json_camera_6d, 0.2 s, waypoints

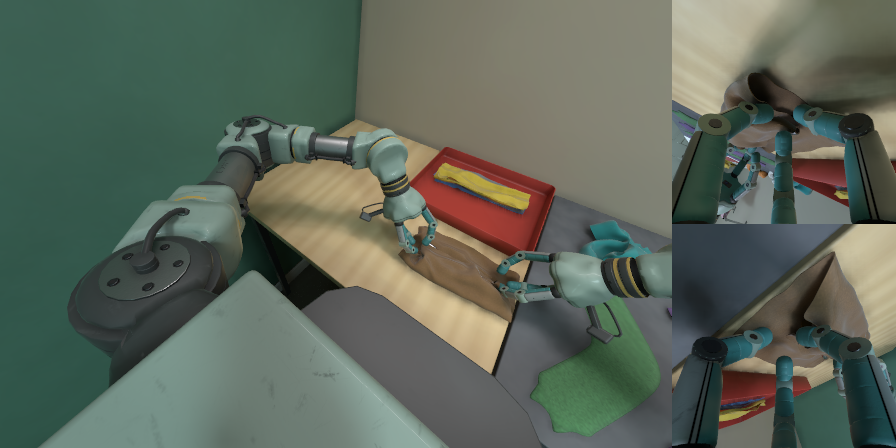R 372 123 485, -43 25 87, -83 -49 -27, 27, tips 0 -21 147, 19 11 147, -18 11 147. L 199 46 554, 43 81 41, -35 -27 90, 23, tips 0 19 147, 17 -10 146, -17 -10 147. Base. Camera 481, 0 -64 -77
{"right": {"position": [0.372, 0.123, 0.485], "rotation": [-0.356, 0.835, -0.419, -0.830, -0.489, -0.269], "gripper": 0.027, "thumb": [0.000, -0.021, 0.147], "index": [0.019, 0.011, 0.147], "middle": [-0.018, 0.011, 0.147]}, "left": {"position": [0.199, 0.046, 0.554], "rotation": [-0.833, 0.528, -0.165, -0.348, -0.269, 0.898], "gripper": 0.023, "thumb": [0.000, 0.019, 0.147], "index": [0.017, -0.010, 0.146], "middle": [-0.017, -0.010, 0.147]}, "base": [0.000, 0.000, 0.000]}

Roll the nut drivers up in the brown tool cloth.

{"right": {"position": [0.371, 0.123, 0.485], "rotation": [-0.348, 0.840, -0.416, -0.834, -0.480, -0.272], "gripper": 0.030, "thumb": [0.000, -0.024, 0.147], "index": [0.022, 0.012, 0.147], "middle": [-0.021, 0.012, 0.147]}, "left": {"position": [0.199, 0.047, 0.554], "rotation": [-0.835, 0.527, -0.156, -0.342, -0.275, 0.899], "gripper": 0.030, "thumb": [0.000, 0.026, 0.146], "index": [0.020, -0.012, 0.146], "middle": [-0.021, -0.012, 0.147]}, "base": [0.000, 0.000, 0.000]}
